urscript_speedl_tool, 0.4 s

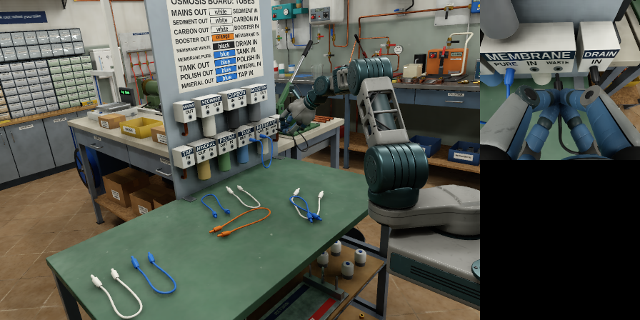R 155 372 1360, -50 67 54, 84 52 13, 2, tips 0 -9 158, 10 0 159, 0 12 157, -13 0 157. Base. Camera 538, -3 34 94, 100 8 0

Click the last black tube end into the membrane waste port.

speedl(in_tool([0.008, -0.011, 0.024, -0.15, -0.06, 0.05]), a=5)
rq_move(255)
set_thumb([0.000, 0.000, 0.000])
set_index([0.000, 0.000, 0.000])
set_middle([0.000, 0.000, 0.000])
set_ring([0.000, 0.000, 0.000])
set_base([0.000, 0.000, 0.000])
